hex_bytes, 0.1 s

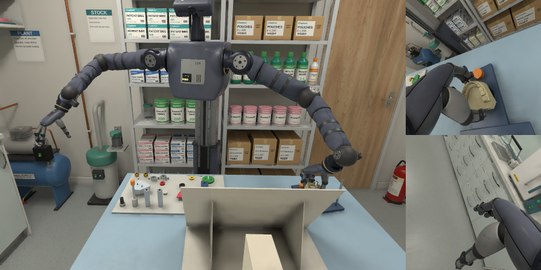R -675 430 1024, 0 100 0, -70 0 -71, 96, tips 15 -12 123, 21 106 124, 4 106 125, -13 107 122, -28 104 102. L 461 562 844, -1 100 -1, 42 -1 -91, 56, tips 15 -13 124, 24 -86 125, 6 -82 125, -10 -42 56, -22 -41 51. Base. Camera 615, 0 37 93, 100 -1 0

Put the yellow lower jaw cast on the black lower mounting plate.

8008008008008008000008008008008008008008008008008008008008008008007FC7FB80B80C7F88009148008008007F580C7FF8008008008008008007FB7F4802800800800
